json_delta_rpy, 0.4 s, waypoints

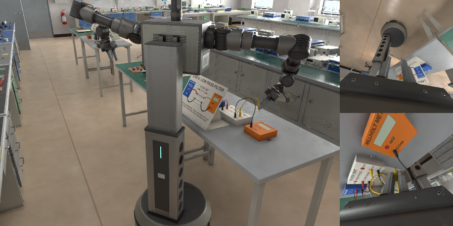R 207 -488 175, -27 56 -78, -96 -23 17, 12. L 177 531 372, -10 -43 -90, 97 -26 1, 30. Base. Camera -1416 -628 838, 83 38 -42, 41 -91 -1

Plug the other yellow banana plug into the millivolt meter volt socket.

{"right": {"position": {"x": -2.0, "y": 1.3, "z": -70.7}, "rotation": {"roll": 11.6, "pitch": -5.8, "yaw": 3.6}, "grip": 0.00}, "left": {"position": {"x": 1.1, "y": 0.2, "z": -0.4}, "rotation": {"roll": 0.0, "pitch": 0.1, "yaw": 0.0}}}
